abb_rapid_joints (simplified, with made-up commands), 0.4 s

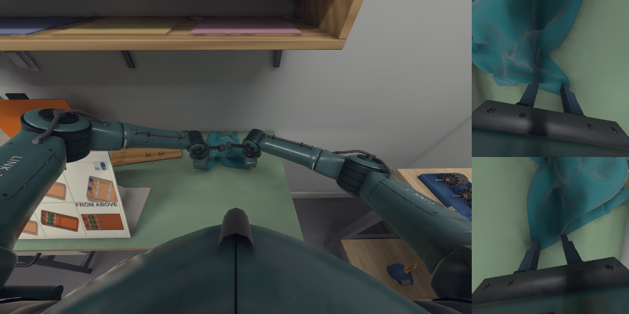R joints 61 15 -82 68 49 -64 -37, 581 -45 24, 35 9 -93, 93 7 36, 41. L joints 83 23 -120 77 69 -46 -26, 572 134 24, 35 -2 -94, -93 8 -35, 42. Torso joints 470. Base. Head 0 48. Camera 108 0 576, 67 0 -74, 0 -100 0
T_ROB_R: MoveAbsJ [60.8,14.9,-81.6,67.8,49.2,-63.6,-37.2], v10, fine, tool0;
T_ROB_R: g_MoveTo 41.5;
T_ROB_L: MoveAbsJ [83.2,23.1,-119.5,76.9,68.6,-46.5,-25.8], v10, fine, tool0;
T_ROB_L: g_MoveTo 41.9;
Set_torso [469.9];
Set_base [0.0,0.0,0.0];
Set_head [0.0,48.0];

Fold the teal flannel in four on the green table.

T_ROB_R: MoveAbsJ [60.4,16.6,-81.5,70.0,50.4,-65.5,-37.0], v30, fine, tool0;
T_ROB_R: g_MoveTo 42.2;
T_ROB_L: MoveAbsJ [83.1,22.6,-119.3,77.3,70.3,-48.3,-25.9], v10, fine, tool0;
T_ROB_L: g_MoveTo 42.4;
Set_base [0.0,0.1,0.0];
Set_head [0.1,48.0];
